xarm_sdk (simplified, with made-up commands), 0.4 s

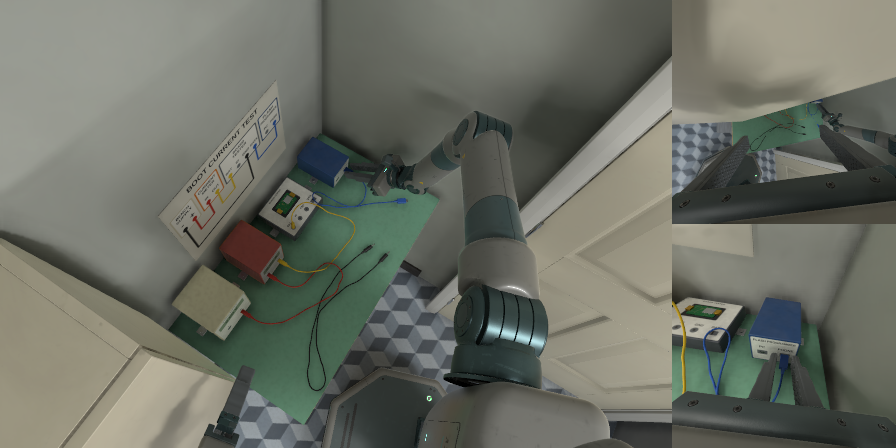R 372 -783 41, 77 -26 -58, -32 -95 0, 26. L 452 -47 480, 7 -65 -76, -21 -75 62, 128. Base. Camera 301 -71 1311, 6 -38 -92, -98 -22 3
right.set_servo_cartesian([372.2, -783.2, 41.3, -179.7, -54.3, -19.0])
right.set_gripper_position(171)
left.set_servo_cartesian([452.0, -46.6, 479.7, 140.8, -10.8, -7.2])
left.set_gripper_position(850)
base.move(0.0, 0.0, 0.0)

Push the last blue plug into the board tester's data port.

right.set_servo_cartesian([356.6, -777.3, 55.2, -179.6, -54.2, -20.0])
left.set_servo_cartesian([452.1, -46.8, 479.6, 140.7, -10.8, -7.2])
base.move(0.1, 0.0, 0.0)
